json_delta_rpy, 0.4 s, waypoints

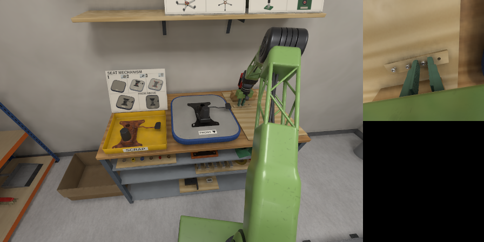R 990 -153 815, 0 0 -100, -23 97 0, 20. Base. Camera 22 204 1534, 72 8 -69, 11 -99 0

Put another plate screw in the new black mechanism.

{"arm": {"position": {"x": 0.0, "y": 0.0, "z": 1.0}, "grip": 0.01}, "base": {"forward": 0.1, "left": -0.1, "turn_left": 0.0}}
